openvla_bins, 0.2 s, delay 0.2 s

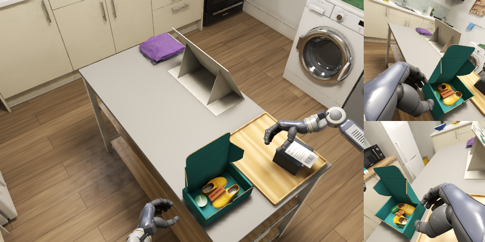R 342 90 1133, -59 81 3, -71 -54 46, 35, tips 15 22 125, 21 72 125, 4 72 125, -13 72 122, -28 74 109. L -31 289 963, 76 7 65, 44 68 -58, 35, tips 15 -22 124, 21 -72 126, 4 -72 125, -12 -72 122, -27 -74 109. Base. Camera 1111, 0 -65 -76

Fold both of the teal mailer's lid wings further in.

102 117 144 113 117 140 94 128 128 128 128 128 128 128 128 128 128 128 128 128 128 128 119 108 151 137 142 113 91 128 128 128 128 128 128 128 128 128 128 128 128 128 128 128 128 128 128
